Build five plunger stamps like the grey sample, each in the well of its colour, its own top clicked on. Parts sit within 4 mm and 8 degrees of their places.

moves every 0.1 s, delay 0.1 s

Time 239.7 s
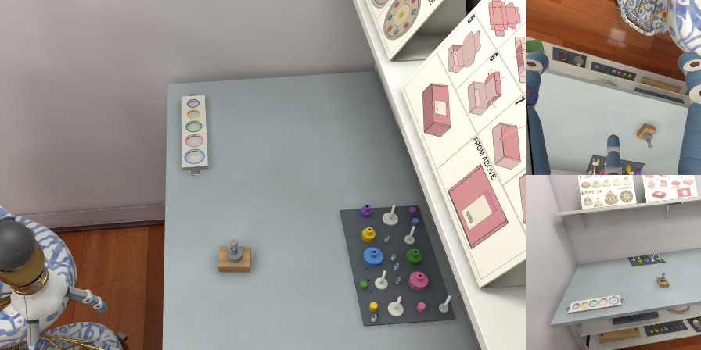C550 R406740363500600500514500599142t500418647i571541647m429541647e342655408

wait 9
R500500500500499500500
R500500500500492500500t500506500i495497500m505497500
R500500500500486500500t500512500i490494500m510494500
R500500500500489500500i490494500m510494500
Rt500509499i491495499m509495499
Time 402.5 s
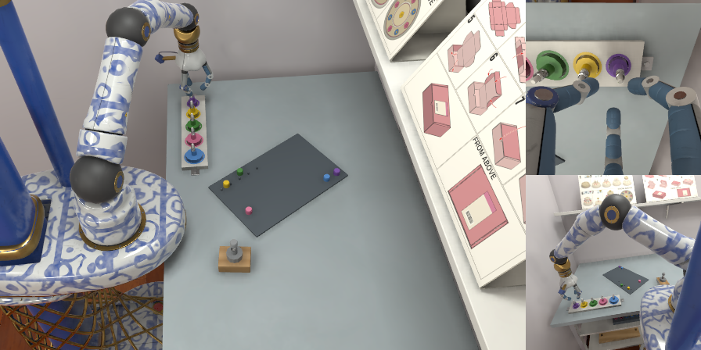C550 R447784581500600500541500591038t500473646i523514646m477514646e425686512

R542492468500503500500
R548500463499504500500
R550505461499504500500
R550507460500504500500
R550508460500504500500
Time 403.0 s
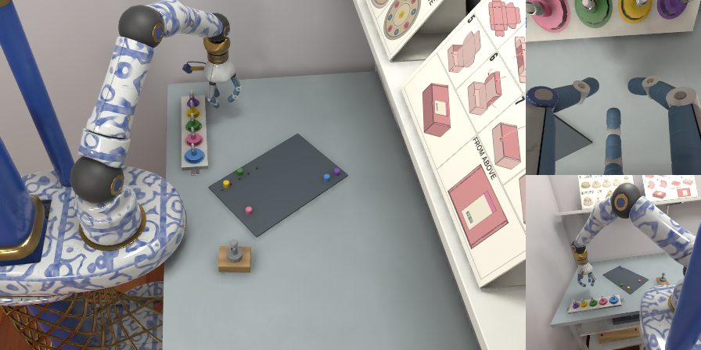C550 R471782562500600500547500588038t500473646i523514646m477514646e435679503

R550508460499504500500
R550508461499504500500
R550508461500504500500
R550509461500504499500
R550509460500504499500
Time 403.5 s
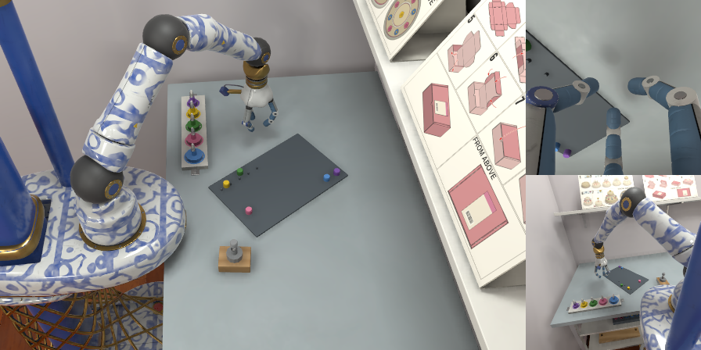C550 R498787542499600500554500584038t500473646i523514646m477514646e449679495

R550508461500504500500
R550508461500504500500
R550508461500504499500e526516489
R549508461500504499500
R545508464500504499500
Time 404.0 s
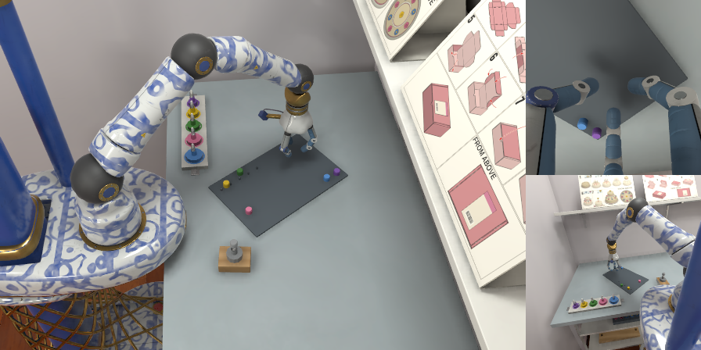C550 R525791521500600500560500580038t500473646i523514646m477514646e464686488

R541508468500503500500
R533507474500503500500
R526507480
R517506486500501499500
R510505492
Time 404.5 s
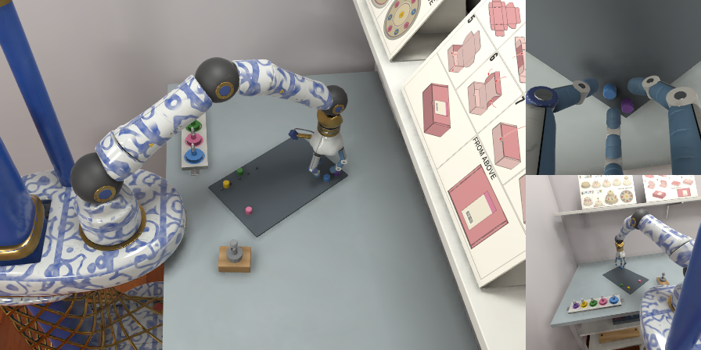C550 R543795507499600500563500577038t500473646i523514646m477514646e476696481

R504503496
hold
R500499500
hold
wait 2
R500507501t500505500i497498500m503498500
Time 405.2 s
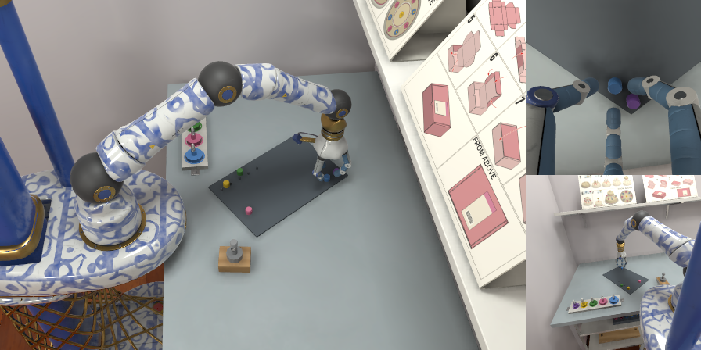C550 R545796505500600500564500577038t500473646i523514646m477514646e477698480

R501513502
R501514502i497498500m503498500
R500510501t500505500i497498500m504498500
Rt500505500i497498500m504498500
Ri496498500m504498500
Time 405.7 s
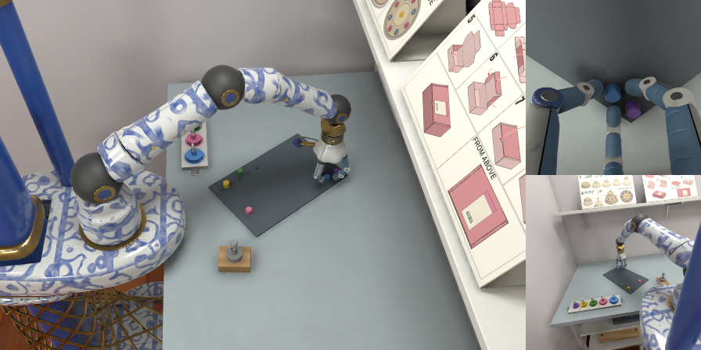C550 R546801506500600500564500577030t500478646i520512646m480512646e479701481

Rt500505500i496498500m504497500
Rt500505500i496498500m504497500
Ri496498500
Rt500499500i496498500m499500500
Rt500499500i496498500m499500500
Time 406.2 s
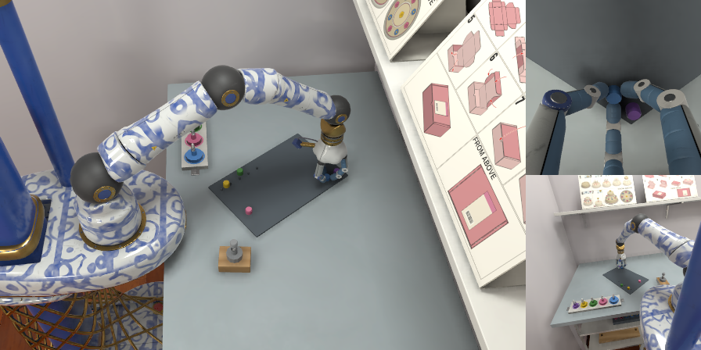C550 R545802506500600500564500577017t500485647i515509646m485509647e479701481

Rt500501500i500499500m501499500
R499500500t500505498i497498498m506496498
R496498501t500508497i493496496m510494496
R490494502
R478490504499498499500
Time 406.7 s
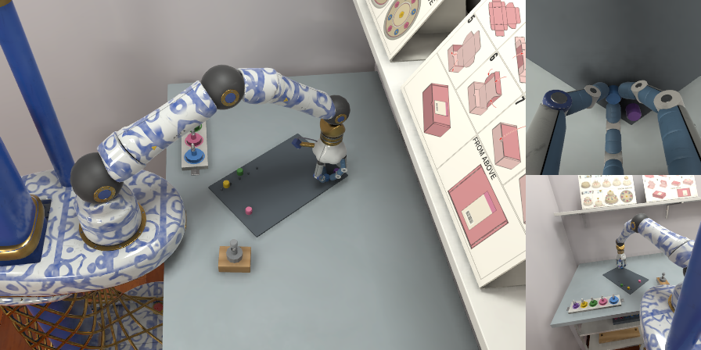C550 R545802506500600500564500577015t500485647i513508646m485509647e478700481

R466489507499497500500t500507497i493496496
R456488510500496500500i492496496m509495495
R451488511500496500500t500508497i492495496m510494495
R448488510500496501500t500509496i491495495m511493494
R448489511500496501500i490494495
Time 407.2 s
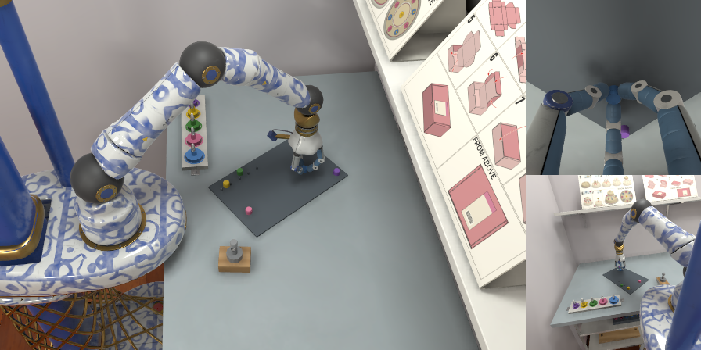C550 R526796510501600500559499580014t500486647i512507646m486509647e467685483

R448490511500496501500
R447490511499496501500i490495495
R447491511499495501500m511493494
R448491511500495501500
R448491511500496501500
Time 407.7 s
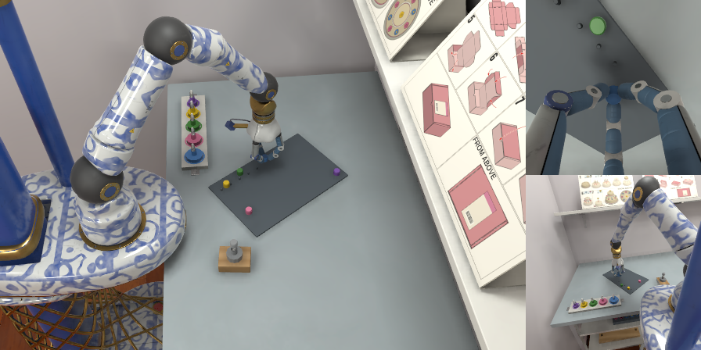C550 R498791515501600500553500585014t500486647i512507646m486509647e451671483

R448491511500496501500e469484501
R448491511500496501500e469486500
R448492511500496501500e472488497
R449493511499496500500
R452494511499496500500
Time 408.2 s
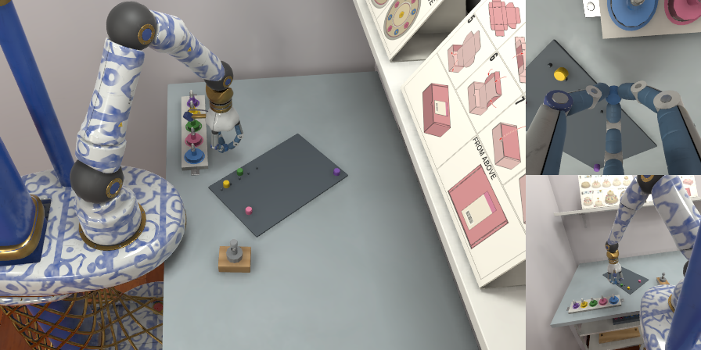C550 R470787521501600501546499589014t500486647i512507646m486509647e434663482

R458495509500496501500
R467497506500497501500
R478500504500498501500
R487502503
hold
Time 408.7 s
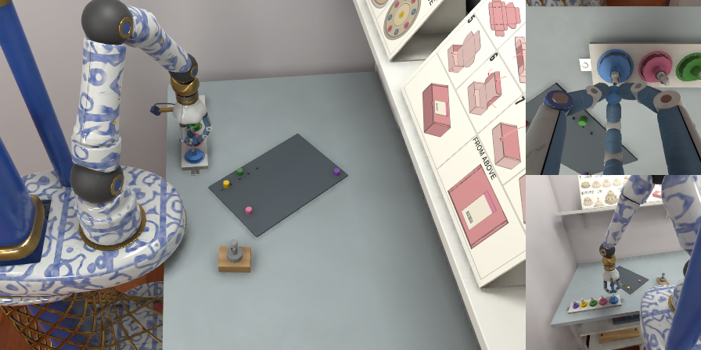C550 R450785525501600500541500591014t500486647i512507646m486509647e425659480

R499500500
R500500500
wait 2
R501501500
R502502499
R502504499
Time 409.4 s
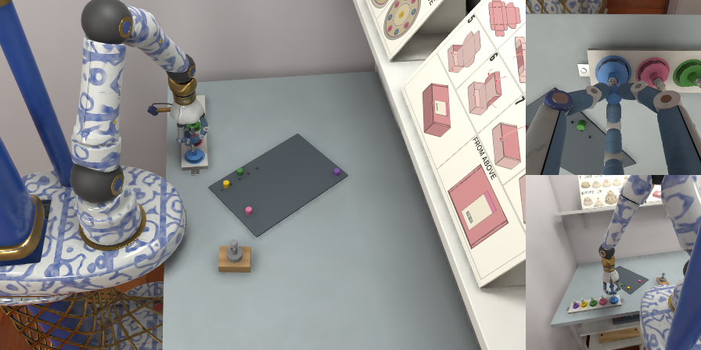C550 R449785525500600500541500591014t500486647i512507646m486509647e425660481

R501505499
R500505500i491495496
R500505500
R500506500
R500504500
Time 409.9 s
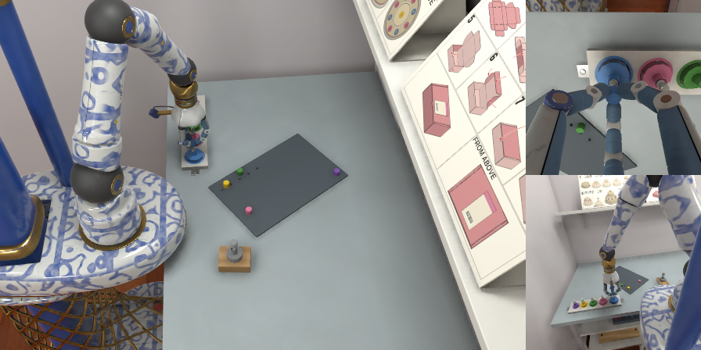C550 R449788525500600500541500591014t500486647i512508646m486509647e426661482

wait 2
Rt501508496i492496496m510494495
Rt500503498i497498498m504497498
R500499500t500499500i501500500m499500500
Rt500499500i501501500m499500500
R500499500t500498500i501501500m499501500
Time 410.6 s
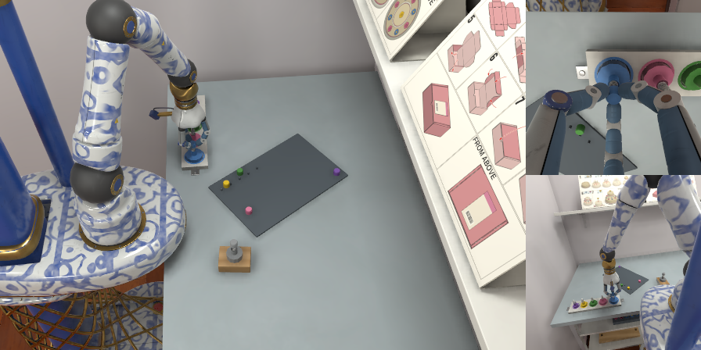C550 R449789525500600500541500591015t500486646i513508646m486509647e426661483

R500498500t500498500i502501500m498501500
R500494500t500495500i504502500m496502500
R500491500t500495500
R500490500m499500500
R500490500
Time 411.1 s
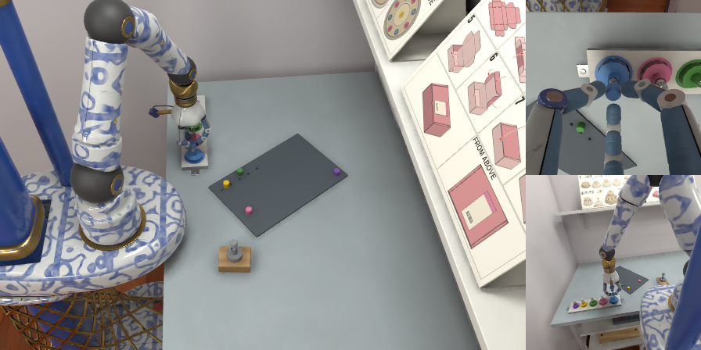C550 R449787525500600500541500591024t500481647i517510646m482511647e425660481

hold
hold
hold
R501500500t500503500i498499500m503498500
R501501500t500505500i496497500m505497500
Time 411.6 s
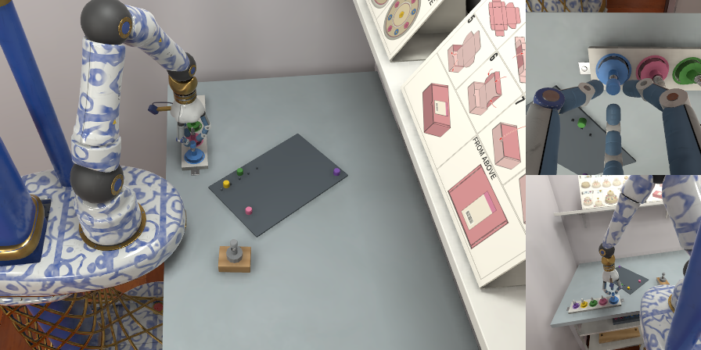C550 R449784525500600500541500591026t500479647i518510646m482511647e425659480

Rt500505500
R500501500t500505500i496497500m505497500
R500501500t500505500i496498500m505497500
R500502500t500505500i496498500m505497500
Rt500505500i496498500m505497500
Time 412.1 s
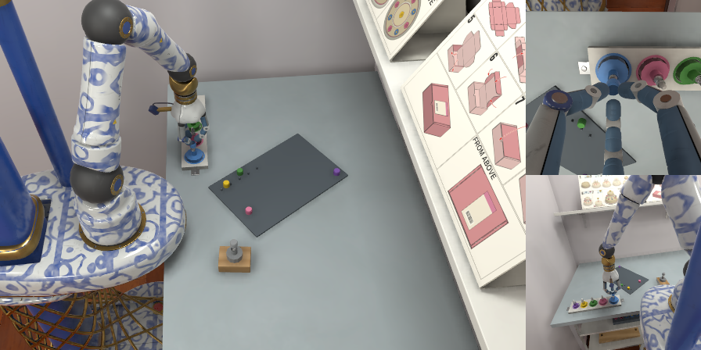C550 R450785525500600500541500591011t500486647i513507647m489507647e425659480

R500502500t500505500i496498500m505497499
R500503500t500505500i496497500m505497499
R500504500t500505500i495497500m504497500
R500506500t500505500i495497500m503498500
R500509499t500503498i497499498m502499498
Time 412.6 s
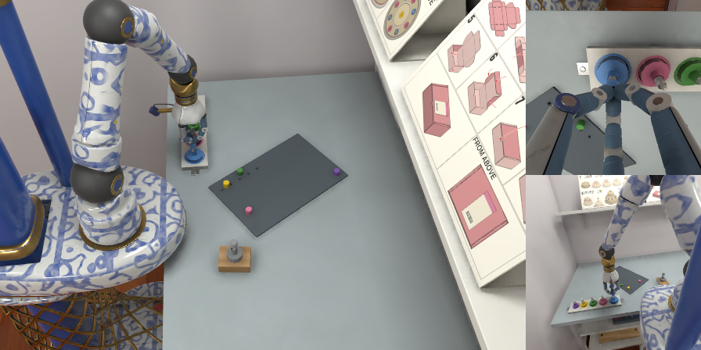C550 R450786526500600500541500591000t500492648i508504647m494504647e425660481

R499512499t500507495i492496494m507496495
R499514500
R500513500t500507497
R500511500i492495496
R500506500
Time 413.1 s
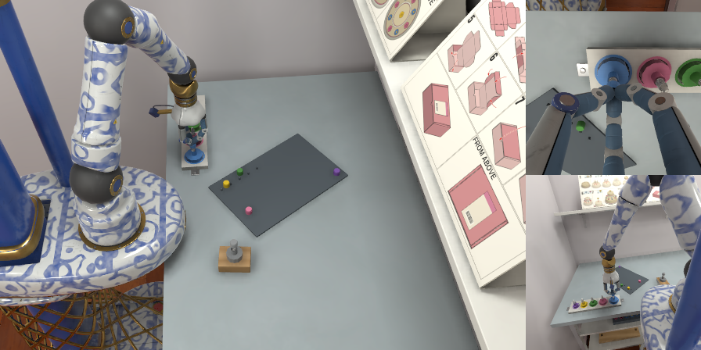C550 R449787525500600500541500591000t500492646i508506646m496504645e426660482

R500501500
R500496500
R500492500
R500493500t500506497i492495496
Rt500507496i491495495m508494495
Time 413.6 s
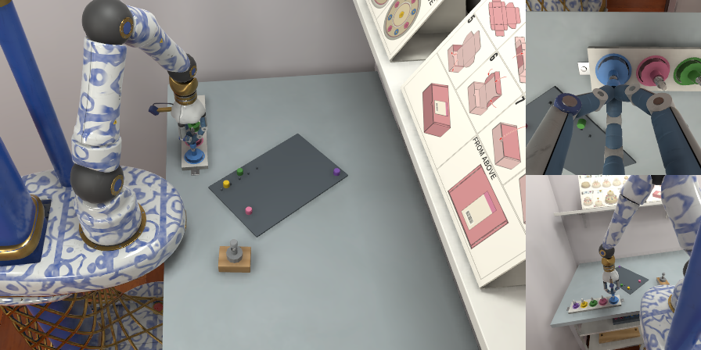C550 R449785525500600500541500591000t500493647i507504646m495504646e425660480

Rt500508496i490494495m509494495
Rt500509495i489494493m510493494
Ri488493493m511493493
R501499499i489494493
R503496496t500500498i497498497m502498497
R508495490t500486499i510506499m489506500
R516497481t500480500i517509500m482510501
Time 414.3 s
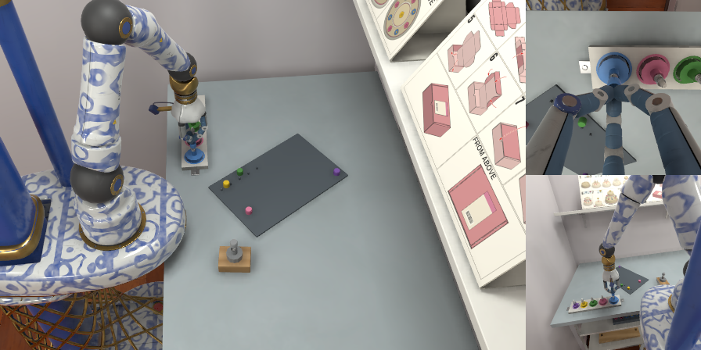C550 R450784525500600500541500591000t500493647i507504646m495504646e425659479

R524501472t500482501i516509501m483510502
R530506464
R533508460t500497500
R533510459i501501500m498501500
R533512459
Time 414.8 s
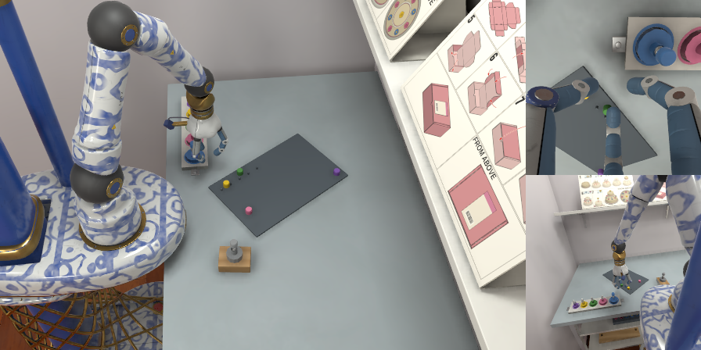C550 R463785509500600500541500591037t500473647i523513646m477513647e430658473

R534513459
R534513459
R533513461
R530512464
R525511470
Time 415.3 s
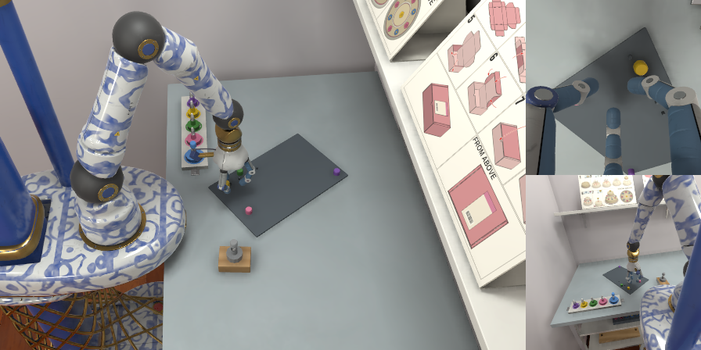C550 R479791490500600500541500591038t500473646i523513646m477514647e443661468

R519509477
R512507485
R507505492
hold
R500501499
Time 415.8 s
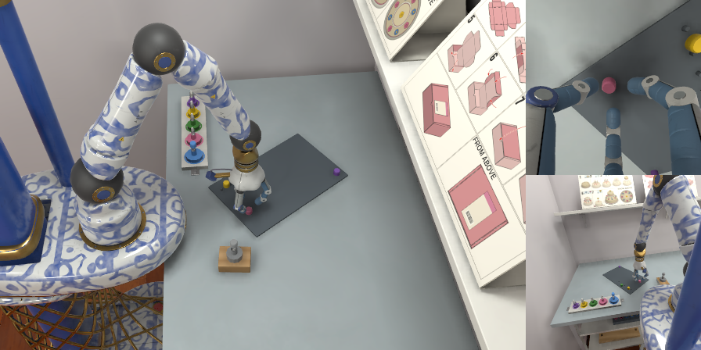C550 R490796477500600500541500591038t500473646i523513646m477514647e451664465

hold
hold
R500506499t500504500i497498500m504498500
R500512497t500505500i496498500m505497500
R500513497
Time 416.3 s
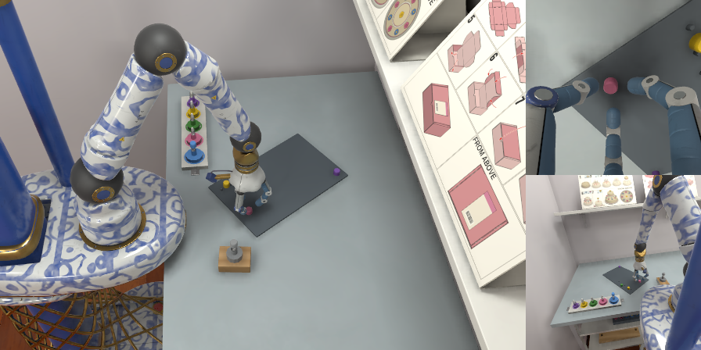C550 R490798477500600500541500591037t500474646i523513646m477514647e452665465

R500510499t500505500i496498500m505497500
R500505500t500505500i496498500m505497500
Ri496498500m505497500
Rt500505500i496498500m505497500
Rt500505500i496498500m505497500
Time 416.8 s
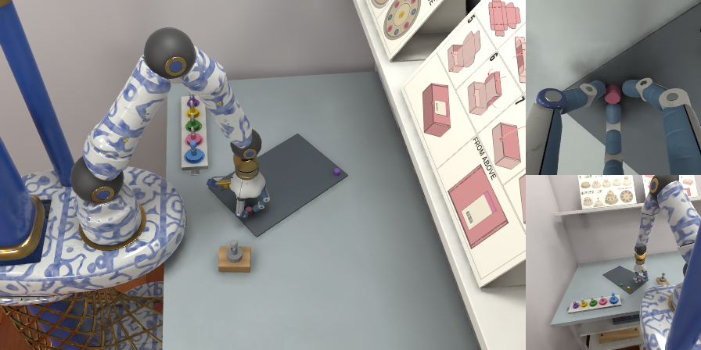C550 R491802476500600500541500591023t500481646i518510646m484510647e456667466

Ri496498500m505497500
Rt500499500i496497500m501499499
Rt500503499i498498499m504497498
Rt500506497i494496496m508495495
R499500500t500508497i493496496m510494495
R497497503
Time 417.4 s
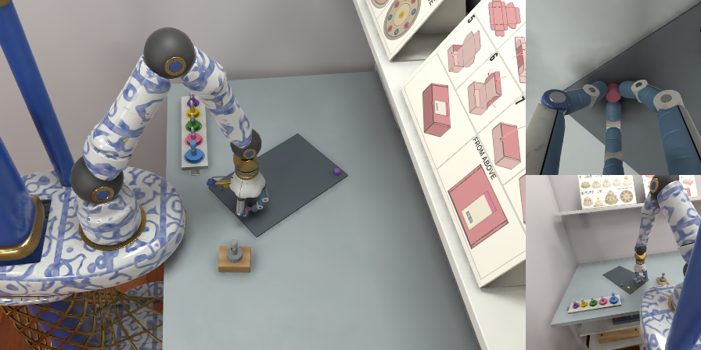C550 R491802476500600500541500591015t500484647i514508647m487508647e456667466

R494492509t500507497i493497497
R488488520m508494496
R481485531
R475484540
R472483544e470492518
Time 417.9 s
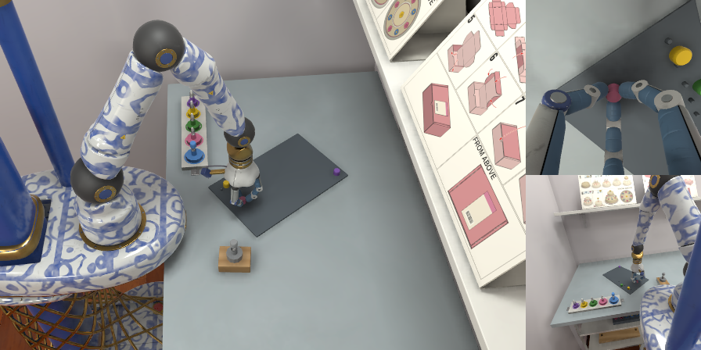C550 R485797484500600500541500591014t500485647i513508646m487508647e449664469

R471484546t500508497i492495496m510493495
R471485547t500507497i494496497m508494496
R471485547i492495496m510493495
R470485546t500509496i491495495m511493494
R470487546i490494494m512492493
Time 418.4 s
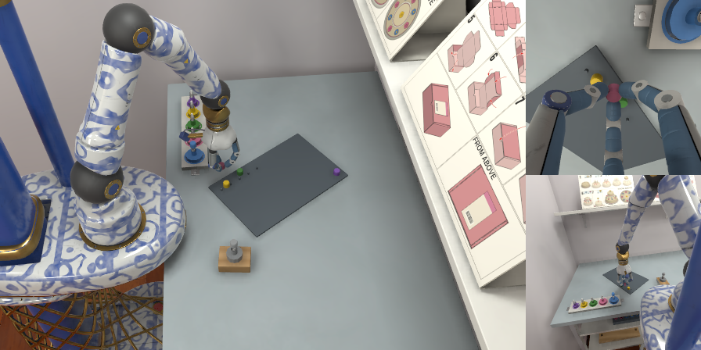C550 R470789508501600500541500591014t500485647i514508646m488508647e434661477

R471488546t500509495
R471490546i491494495
R472492545t500508496i493496496m510493494
R476497539t500507497i494497497m509494495
R481502530m508494495
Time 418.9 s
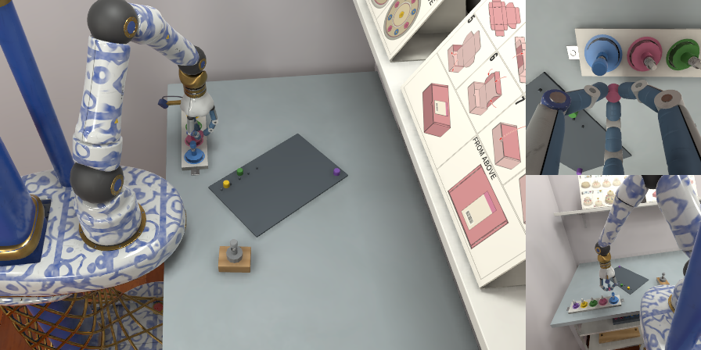C550 R455783530500600499541500591014t500485646i513507646m488507647e426662484

R488506518
R494508509
Rm508494496
hold
R500500500
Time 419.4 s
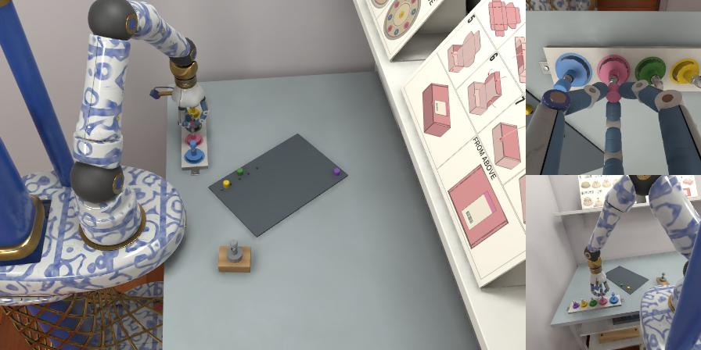C550 R448785542500600500541500591014t500485647i514508646m488507647e424665490

hold
hold
R501501499
R501502499
R501504499
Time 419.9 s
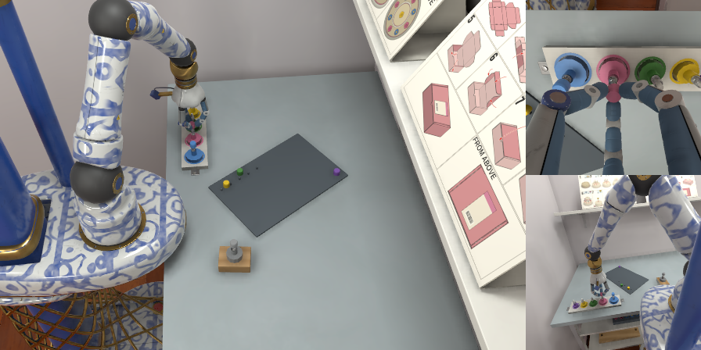C550 R448786542500600500541500591014t500485647i513508646m487507647e425665490

R500505500
R500505500
R500505500
R500505500i495496497
R500503500
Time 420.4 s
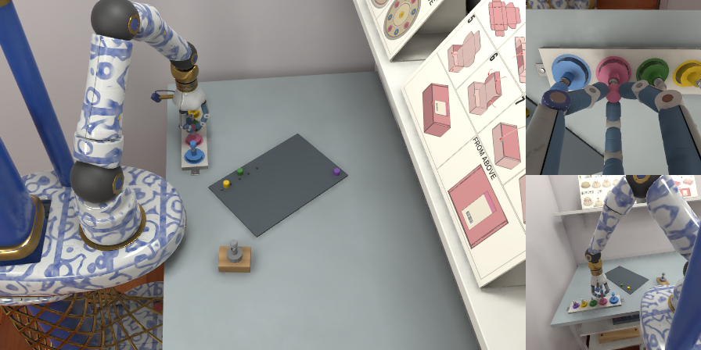C550 R448788542500600500541500591014t500485647i513508646m487507647e425666492

hold
Rt500508496i493495496m509493494
Rt500509496i491494496m511492494
Rt500506497i494496497m507495496
Rt500501500i499499500m501499500
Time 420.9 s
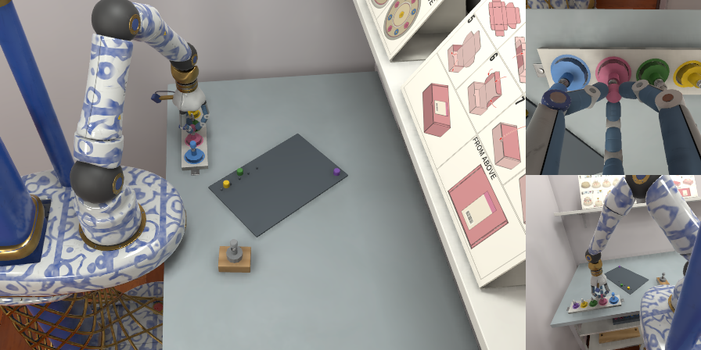C550 R448789542500600500541500591014t500485646i514508646m488507647e425666492

R500499500t500499500i501500500m499500500
Rt500498500i501501500m498501500
Rt500498500i502501500m498501500
Rt500498500i502502500m498501500
R500498500t500497500i503502500m497502500
R500493500m496502500
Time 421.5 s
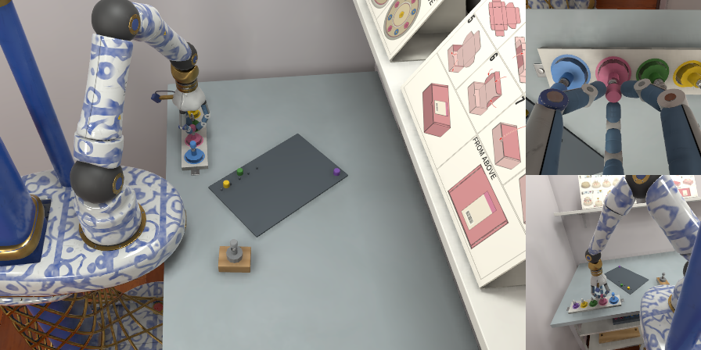C550 R448789542500600500541500591020t500482647i516509646m485509647e425666492

R500490499t500498500i501501500
R500489500
R500491500
hold
Rm500500499
